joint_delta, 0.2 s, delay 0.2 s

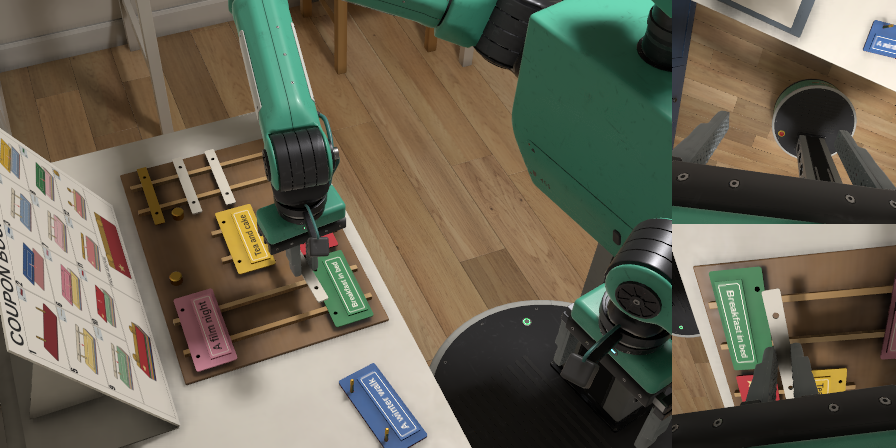R joints 113 39 -113 115 -77 76 -12, 508 -158 71, -1 -1 -100, 99 -12 -1, 15. L joints 111 63 -79 127 -64 107 -111, 401 279 233, 0 0 -100, 0 -100 0, 110. Torso joints 553. Base. Camera 905 539 1059, -36 -56 -75, -84 54 0

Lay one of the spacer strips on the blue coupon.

R474360530410521486531493 L500501500501500499500500 B500500500
